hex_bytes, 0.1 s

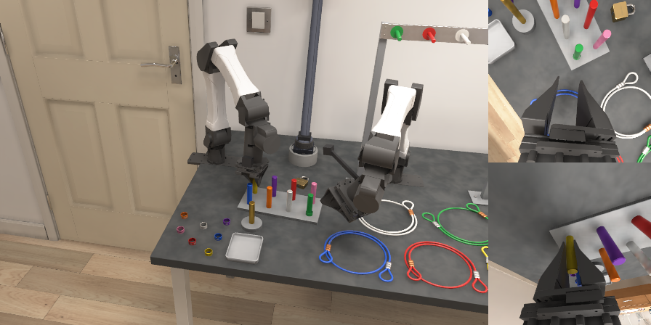R 40 755 1128, -5 99 -16, 92 -2 -40, 16. L 228 686 949, -37 86 35, 80 10 59, 36. Camera 797, 0 52 86, 100 0 0

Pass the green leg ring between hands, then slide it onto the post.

7DD7738047FB8017A1ECE8068027EB8047FC80A84A
